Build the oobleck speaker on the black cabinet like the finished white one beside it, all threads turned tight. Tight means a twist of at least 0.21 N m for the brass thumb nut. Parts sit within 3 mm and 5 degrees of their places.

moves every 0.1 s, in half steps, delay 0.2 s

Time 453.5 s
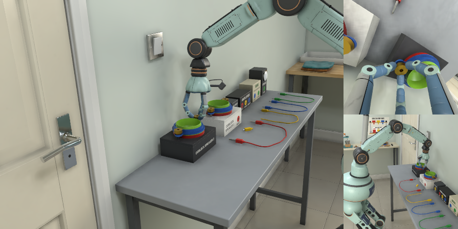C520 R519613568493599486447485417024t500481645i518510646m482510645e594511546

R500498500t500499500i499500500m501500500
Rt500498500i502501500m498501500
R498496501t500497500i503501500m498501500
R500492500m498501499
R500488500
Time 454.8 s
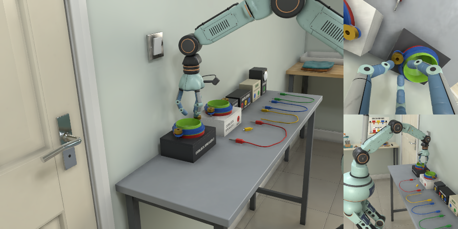C520 R514608566500600500446500416035t500475647i522512646m478513646e591513541

hold
hold
hold
R501502502
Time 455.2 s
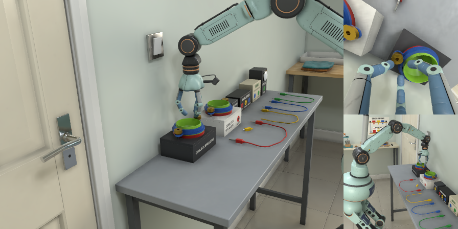C520 R514608565500600500446500416035t500475647i522513646m478513647e590513540

hold
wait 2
Rt500505502i496498501m504497501
Ri490495496m510494496
Rt500505502i490495496
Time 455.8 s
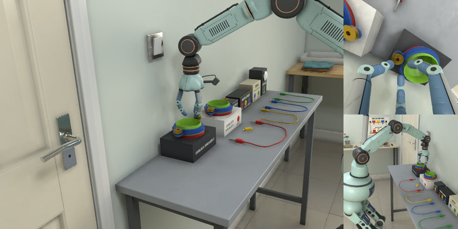C520 R514609566500600500446500416034t500475647i522513647m478513647e590513540

Rt500507501i490494496m510495496
Rt500509499i491494495m509495495
Rt500510498i491495495m509495495
Rt500508497i491495494m509495494
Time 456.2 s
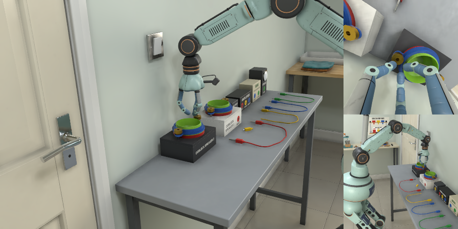C520 R514609566500600500446500416011t500484649i510506642m490506643e590513540

Ri491495494m508495494
Ri491496494m509495494
Rt500501500i491496494m509496494
hold
Rt500502500m509497494
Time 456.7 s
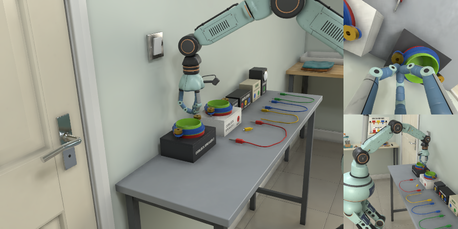C520 R514609566500600500446500416000t500490647i506501639m494501639e590513540

R500502500i491497494
R500512500
R500520500
R506514510
R513514518t500502499
R523512515t500501500
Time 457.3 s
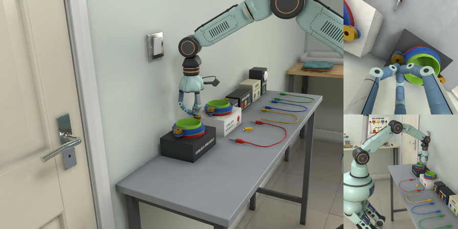C520 R514610566500600501446500416000t500491647i506502639m494501639e590513541

R531512505i492496494
R529512491t500499501
R522512479t500498502
R508512472t500498502
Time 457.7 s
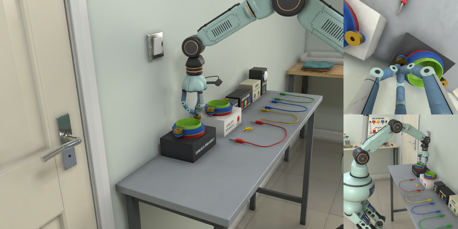C520 R518610568499600501446500416000t500493646i506503639m494503639e593510541

R492512472t500498502
R480514480
R474514494t500501500
R471516509t500505498i491498495
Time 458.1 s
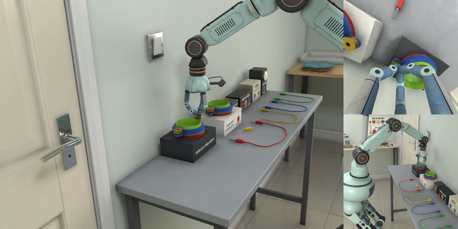C520 R519610563500600501446501416000t500489648i506501638m494501638e593510539

R480516522t500506497
R493514529t500507496
R508514528t500506497
R520512517t500503498i492497495
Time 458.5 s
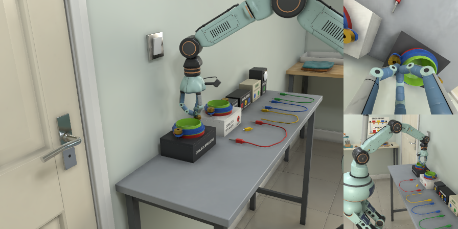C520 R515610565500600501446501416000t500492647i506501638m494502638e590513541

R528512508t500501500m508496495
R528512492t500500501
R522512479t500499501
R508512472
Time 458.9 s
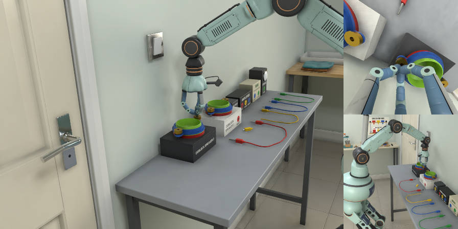C520 R518610568499600501446500416000t500493646i506502638m494503638e593510541

R492514472
R480514480
R474514494m509497494
R474514509
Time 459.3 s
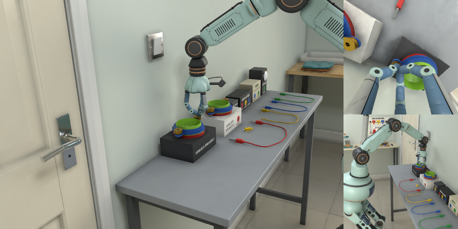C520 R518610563500600501446501416000t500490647i506501638m494501638e592510539

R480514522
R493514529
R509514529
R521512519
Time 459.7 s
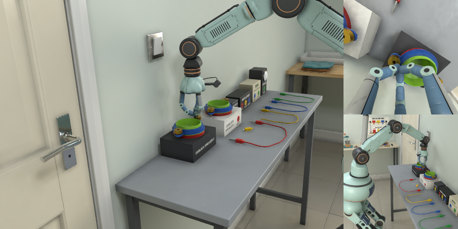C520 R514610565500600501446501416000t500492646i506501638m494502638e590514541

R529512507m508496495
R529512491
R522512479
R506512474
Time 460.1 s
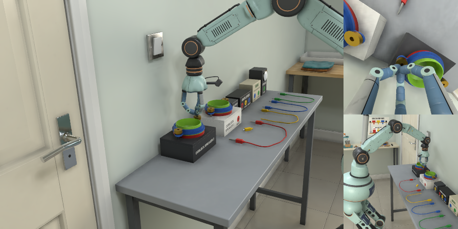C520 R518611568499600501446500416000t500492646i506502638m494502638e593510541

R492512472
R480514480
R474514494
R474514509
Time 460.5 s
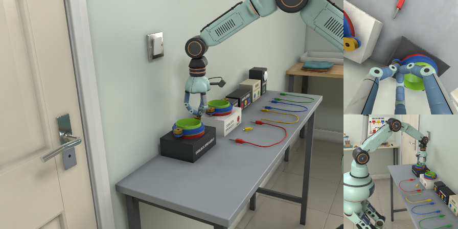C520 R519610563500600501446501416000t500490647i506501638m494501638e592510539

R478514521
R487514519
hold
hold
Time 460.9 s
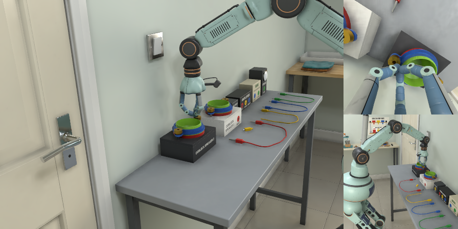C520 R514611565500600501446501416000t500492646i506501638m494502638e590514540

R497512503
R498512504
R503512513
R511512522
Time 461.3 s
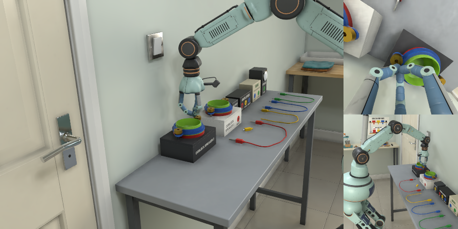C520 R514611565500600501446501416000t500492646i506501638m494502638e590514541

R521512519
R529512507
R529512491
R522512479
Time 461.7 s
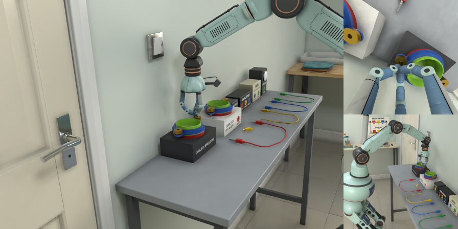C520 R517611568499600501446500416000t500493646i506502638m494503639e592511542

R508512472
R495512473
R482514481
R475514492
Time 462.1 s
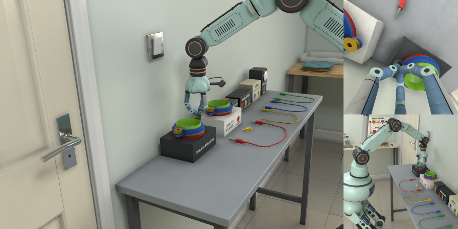C520 R519611564499600501446501416000t500491647i506502638m494502638e593509540

R472514508
R478514521
R493514529t500501500
R507512530
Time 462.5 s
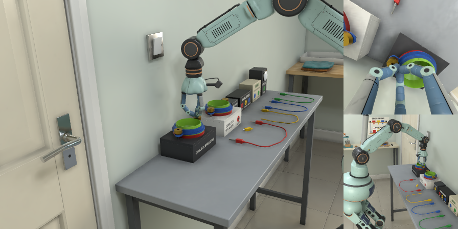C520 R515611564500600501446501416000t500491646i506501638m494502638e590513540

R520512520
R528512508
R528512492
R522512479
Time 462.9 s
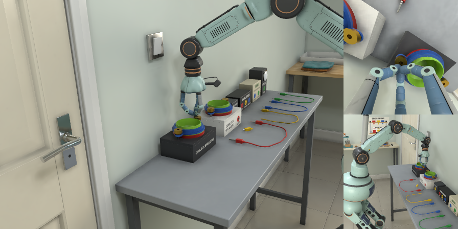C520 R517611568499600501446500416000t500493646i506502638m494503639e592511542

R508512472
R495512473
R483514480
R474514491
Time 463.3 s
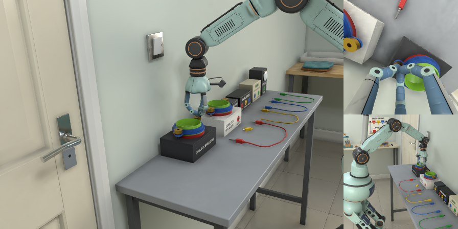C520 R519611564499600501446501416000t500491647i506502638m494502638e593509540

R472514508
R478514521
R492512528
R506512529
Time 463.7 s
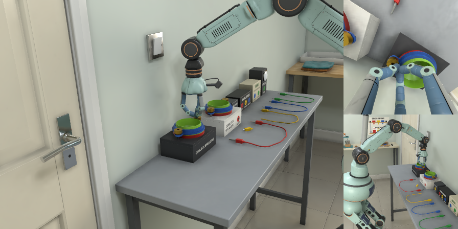C520 R515611564500600501446501416000t500492646i506501638m494502638e590513540

R520512520
R528512508
R529512494
R523512481
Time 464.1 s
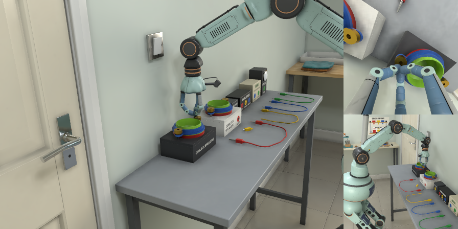C520 R517611568500600501446500416000t500493646i506502638m494503639e592512542

R509512474
R495512473
R482512479
R475514490
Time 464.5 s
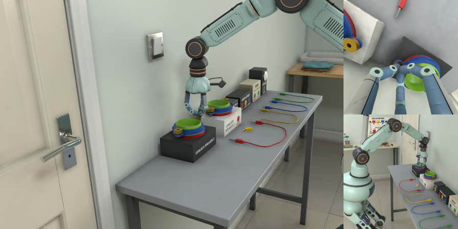C520 R519611565499600501446501416000t500491646i506502638m494502638e593509540

R474514506m509497494
R476510518
R485494516
R491476505498504501500
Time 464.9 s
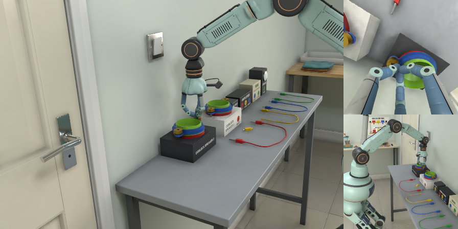C520 R515611563500600501446501416000t500491646i506501638m494502638e590513540

R486472483498522501500
R475480464500544500500
R464490455500558500500
R460498450500564500500
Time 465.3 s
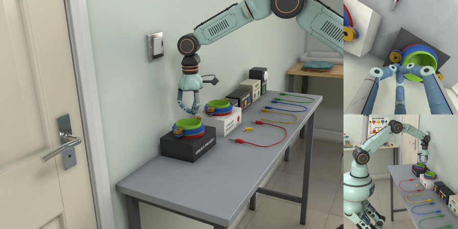C520 R512607562500600500436500423000t500490647i506501638m494501638e589514538

R462500449500566500500
R462500449498566501500
R462500449498566501500
R463502450500564500500
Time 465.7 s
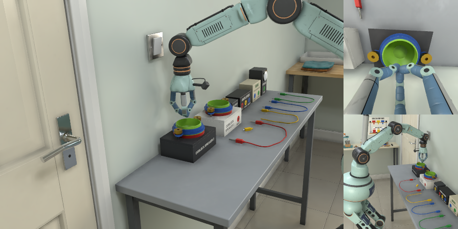C520 R503606551500600501408500461000t500490647i506501638m494501638e584518533

R472514461499550498500
R481524474498532501500
R492528491498514501500
R502530499500504500500
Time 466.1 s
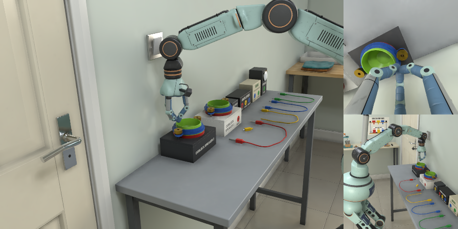C520 R496608542500600500400500502000t500490647i506501638m494501638e579524529

R513520500
R524514498
R524512488
R519512476m508496494
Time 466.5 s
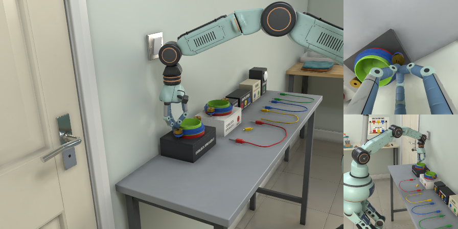C520 R497611541499600500400499506000t500493646i506502638m494502638e580523529

R504512471
R491512471m508496495
R479512478
R474512491
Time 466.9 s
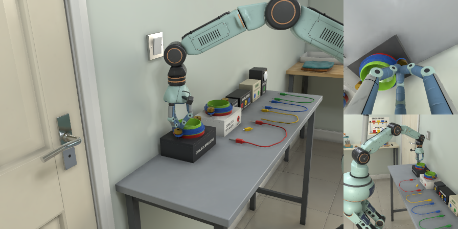C520 R499611537500600501400500506000t500492646i506502638m494502638e581521527

R484502500498490501500
R500494506498480501500t500502499i491498495m509498495
R505492506500484500500m509498495
hold
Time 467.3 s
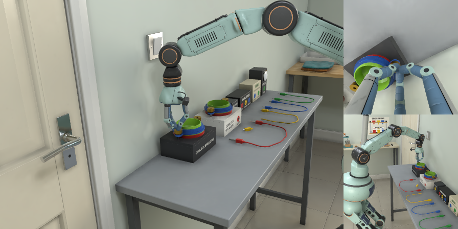C520 R496611536500600500400500501000t500490648i506500638m494501638e579523527

hold
Ri491498495
hold
hold
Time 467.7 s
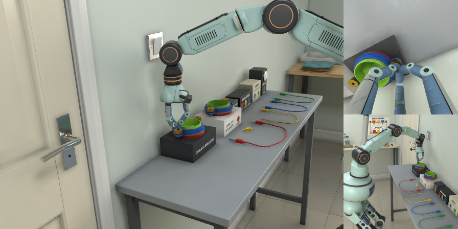C520 R497610536500600500400500496000t500489647i506500638m494501638e580523527

R511500507500482500500
R519502513500466500500
R513500510500476500500
R505500503500492500500
hold
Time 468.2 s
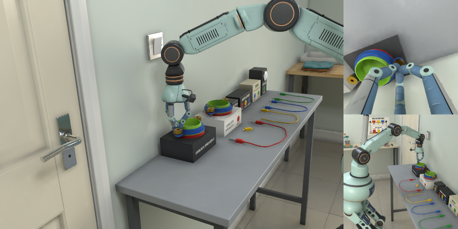C520 R499610538500600500402500482000t500489647i506500638m494501638e581520528

hold
Rt500495499i508507505m492507505
hold
Rt500494499i508507505m492507505
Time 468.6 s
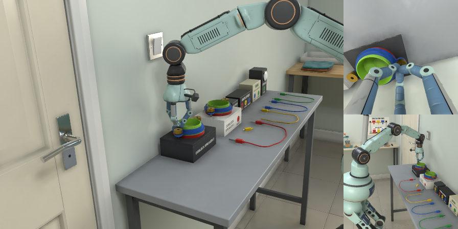C520 R500610538500600500402500480000t500489647i506501638m494501639e581520528

Rt500493500i509506505m491506505
Rt500492500i509506504m491506504
Rt500492500
hold
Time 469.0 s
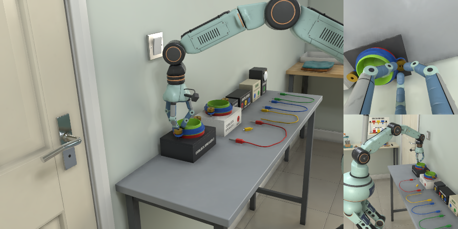C520 R500610538500600500402500480023t500480646i517509645m483510645e581520528

hold
hold
hold
R499510498
R499518498
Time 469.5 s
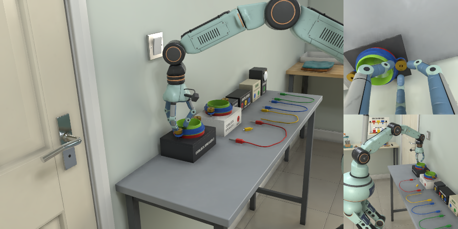C520 R500610538500600500402500480033t500475646i521512646m479512646e581520528

R499514498
R502506499
hold
R500500500
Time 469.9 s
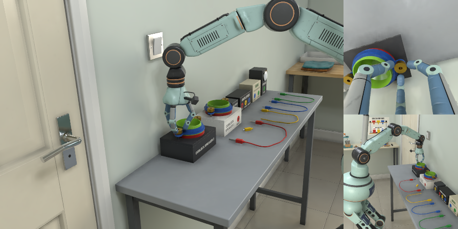C520 R499613538500600500402500480033t500475646i521512646m479512646e581521528

Rt500504500i496498500m504498500
hold
Rm504497500
Rt500504500i496498500m504497500
Rt500504500i496498500m500499500
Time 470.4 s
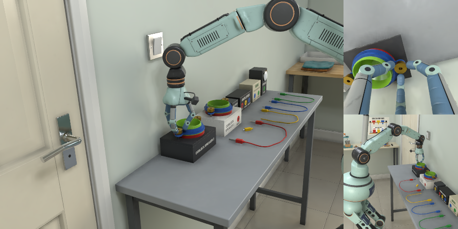C520 R499613538500600500402500480027t500478646i518511646m482511647e581521528

Rt500504498i494497497m507496497
Rt500504498i493496497m508496496
Rt500506497i492495496m510495496
Rt500505498i493496497
Rm507496497
Rm506496497
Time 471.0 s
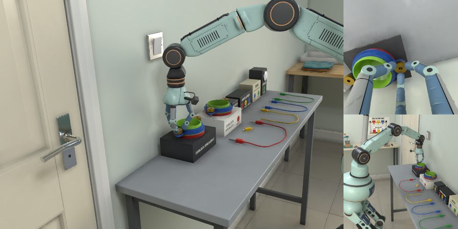C520 R499612538500600500402500480021t500481646i516509646m485509646e581521528

R502506499t500503499i494497497m506496497
R503514500i493496497m508495497
R503522500t500504499i492496496m509495496
R503524500499510498500t500505499i491495496
R500524500499520498500t500505498i490494495m511494495
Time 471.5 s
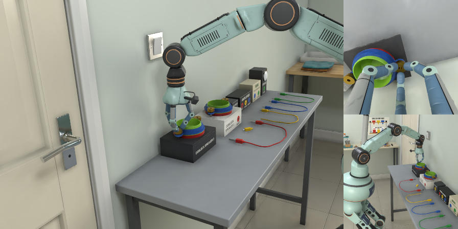C520 R499612538499600500402499480016t500485644i514508645m486508645e581521528

R500524500500524497500t500506498i488494494m512492494
R502524499500524497500t500507497i487493493m512492493
R502524499499524498500t500508497i486493493m513491493
R502524499499526498500i485492492m515491492
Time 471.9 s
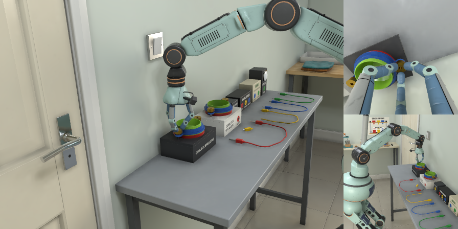C520 R499612538499600500400499494016t500485644i515508645m487509645e581521528

R502524499499526498500t500509496i484491491m516490491
R502524499500524497500t500510495i483491490m517489490
R502524499500524497500t500511495i482490490
R502524499499526498500t500512495i481490489m518488489
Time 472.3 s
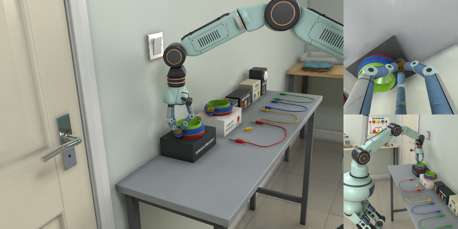C520 R499612538499600500401499512016t500485644i515508645m487509645e581521528

R502524499499526498500t500513494i480489488m519488488
R502524499500524497500i479489487m520487487
R500524497500526497500t500514493i478488486m521487486
R500524497499526498500t500515492i477488485m522486485
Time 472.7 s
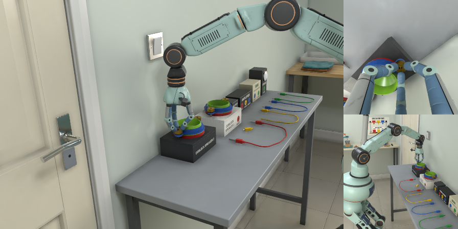C520 R499612538499600500405499530016t500485644i515508645m487509645e581521528

R500524497499526498500i476487484m523486484
R500524497500524497500t500516491i475487483m524485483
R500524497500516497500t500517491i474486483
Rt500518490i473486482m525484482
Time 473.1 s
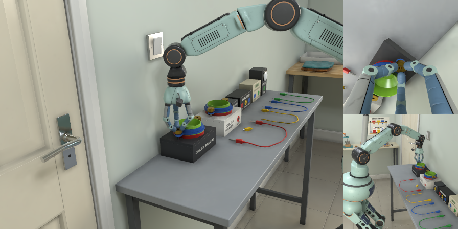C520 R499612538499600500412499547016t500485644i515507645m487509645e581521528

Rt500519490i472485481m526484481
Rt500520489i471485480m527483480
Rt500520488i471485479m528483479
R500524497499510498500t500521488i470484478m529482478
R500524497499518498500t500522487i469484477m529482477
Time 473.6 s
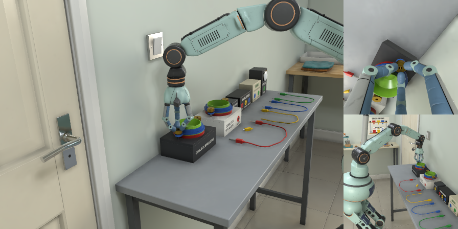C520 R499612538499600500414499550016t500485644i515507645m487509645e581521528

R500524497500522497500i468483476m530481476
R500524497500522497500t500523486i467483475m531481475
Rt500524485i467482474m531480474
Ri466482473m532480473
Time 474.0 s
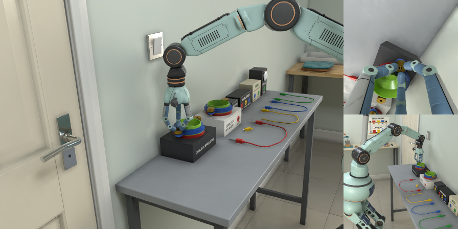C520 R499612538499600500421499562016t500485644i515507645m487509645e581521528

hold
hold
R500524497500512497500
R500524497499520498500
R500524497499522498500
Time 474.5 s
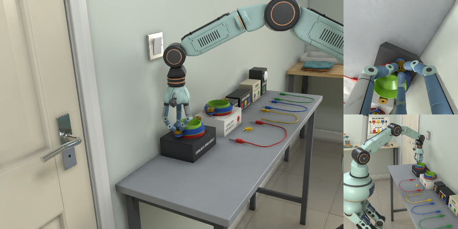C520 R499612538499600500424499565016t500485644i516507645m487509645e581521528

R500524497500522497500
R499524496500514497500
hold
hold
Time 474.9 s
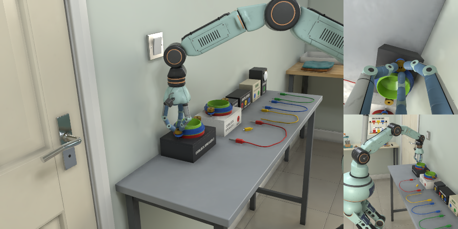C520 R500612538499600500433499574016t500485644i516507645m488509645e581521528

R499524496500512497500
R499524496500520497500
R499524496500522497500
R499524496500522497500
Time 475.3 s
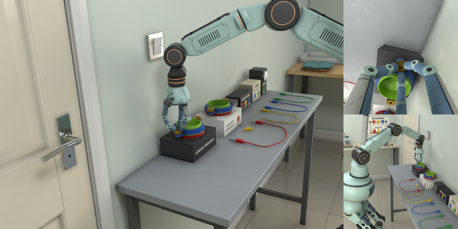C520 R500612538499600500438499579016t500485644i516507645m488509645e581521528

hold
hold
R496524495499504498500
hold
